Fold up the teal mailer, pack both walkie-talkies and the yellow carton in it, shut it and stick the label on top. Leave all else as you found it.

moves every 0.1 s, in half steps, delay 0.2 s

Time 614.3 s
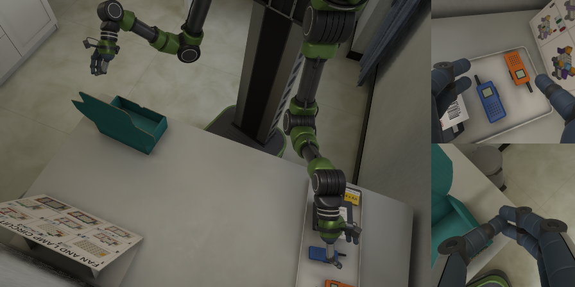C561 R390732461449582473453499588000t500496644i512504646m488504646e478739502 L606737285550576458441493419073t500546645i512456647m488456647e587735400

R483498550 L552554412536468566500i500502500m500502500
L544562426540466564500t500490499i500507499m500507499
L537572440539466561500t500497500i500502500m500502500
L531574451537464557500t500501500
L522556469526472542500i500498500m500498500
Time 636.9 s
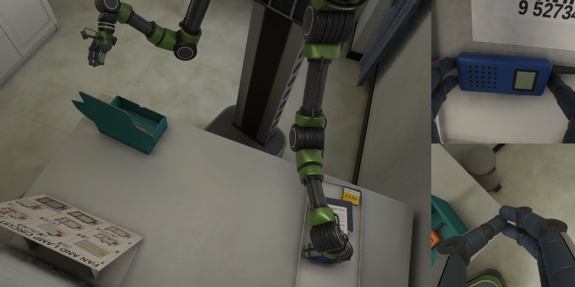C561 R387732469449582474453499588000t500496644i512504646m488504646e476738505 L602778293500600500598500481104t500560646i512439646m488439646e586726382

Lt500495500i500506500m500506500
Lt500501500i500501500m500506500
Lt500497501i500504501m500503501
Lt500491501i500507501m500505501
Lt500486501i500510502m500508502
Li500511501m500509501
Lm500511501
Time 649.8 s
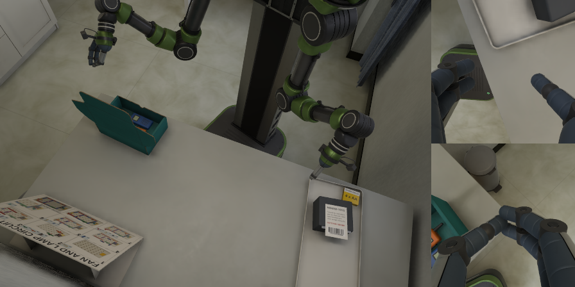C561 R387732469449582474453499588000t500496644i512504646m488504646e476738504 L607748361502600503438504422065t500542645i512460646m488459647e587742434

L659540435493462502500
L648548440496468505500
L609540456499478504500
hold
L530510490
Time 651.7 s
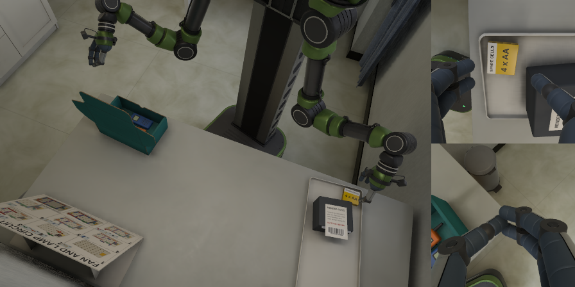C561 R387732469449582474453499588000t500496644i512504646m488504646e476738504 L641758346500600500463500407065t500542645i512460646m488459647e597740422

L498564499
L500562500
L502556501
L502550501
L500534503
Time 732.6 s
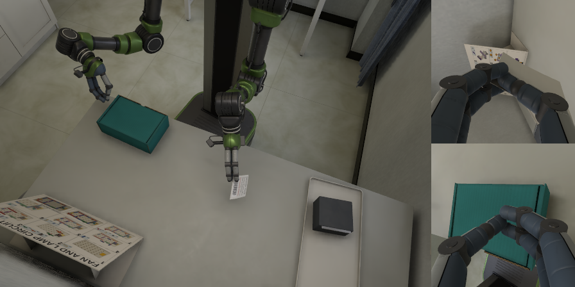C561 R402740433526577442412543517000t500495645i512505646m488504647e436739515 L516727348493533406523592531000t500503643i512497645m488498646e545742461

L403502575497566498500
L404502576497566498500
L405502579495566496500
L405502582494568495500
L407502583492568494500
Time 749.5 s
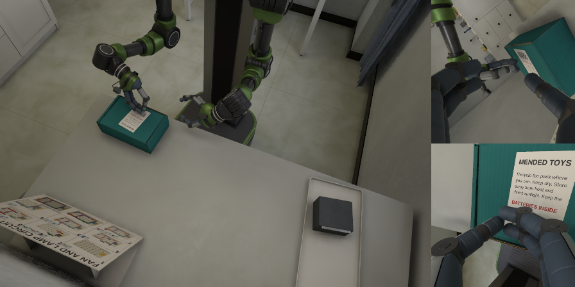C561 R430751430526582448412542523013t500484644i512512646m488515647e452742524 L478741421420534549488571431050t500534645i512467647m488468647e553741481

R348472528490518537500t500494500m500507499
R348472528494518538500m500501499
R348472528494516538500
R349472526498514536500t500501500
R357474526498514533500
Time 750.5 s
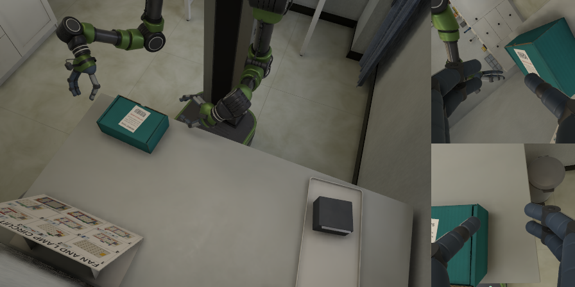C561 R379741438482579441408508538052t500465645i512533647m488534646e437739517 L478741422420534549488571431050t500534645i512467647m488468647e553741481

hold
hold
hold
hold
hold
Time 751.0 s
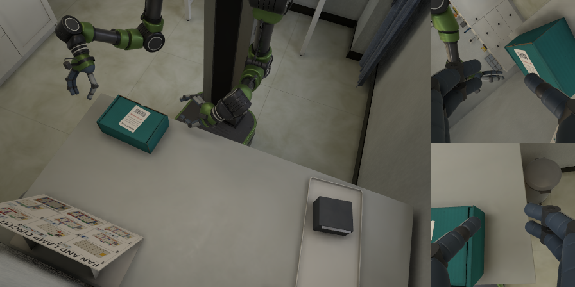C561 R378741438481578441408507538051t500465645i512533647m488533646e437739517 L478740422420534549488571431050t500534645i512467647m488468647e553741481

hold
hold
hold
hold
hold
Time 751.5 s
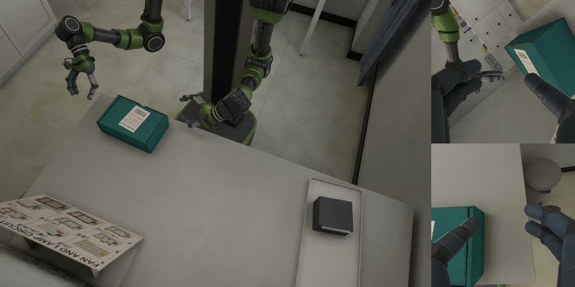C561 R378741438481578441408507538051t500465645i512533647m488533646e437739517 L478740422420534549488571431050t500534645i512467647m488468647e553741481

done
